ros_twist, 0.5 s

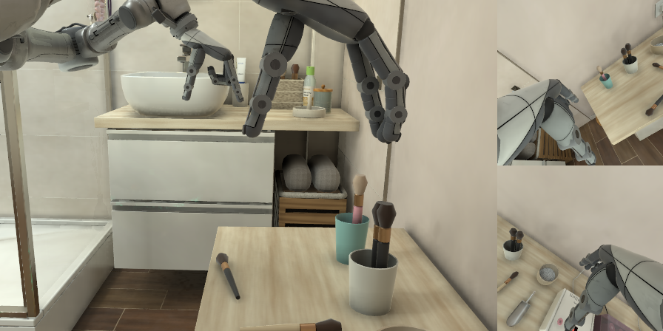R 640 -179 348, 0 0 -100, 100 0 0, 104, tips 9 -10 133, 25 112 135, 7 113 135, -11 113 131. L 486 423 318, 0 -1 -100, -100 0 0, 72, tips 9 9 133, 17 -110 135, 7 -47 80, -11 -43 72. Camera 582 -620 412, -1 97 -23, 100 2 2

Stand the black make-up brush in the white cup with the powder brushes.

right_twist: {linear: {x: 0.000, y: 0.000, z: 0.000}, angular: {x: 0.00, y: 0.00, z: 0.00}}
right_gripper: {position: 0.104}
right_thumb: {thumb_x: 0.000, thumb_y: 0.000, thumb_z: 0.000}
right_index: {index_x: 0.000, index_y: 0.000, index_z: 0.000}
right_middle: {middle_x: 0.000, middle_y: 0.000, middle_z: 0.000}
right_ring: {ring_x: 0.000, ring_y: 0.000, ring_z: 0.000}
left_twist: {linear: {x: 0.020, y: -0.099, z: -0.118}, angular: {x: -0.16, y: 0.00, z: 0.12}}
left_gripper: {position: 0.044}
left_thumb: {thumb_x: 0.003, thumb_y: -0.034, thumb_z: 0.000}
left_index: {index_x: -0.001, index_y: 0.034, index_z: -0.001}
left_middle: {middle_x: 0.000, middle_y: 0.000, middle_z: 0.000}
left_ring: {ring_x: 0.000, ring_y: 0.000, ring_z: 0.000}
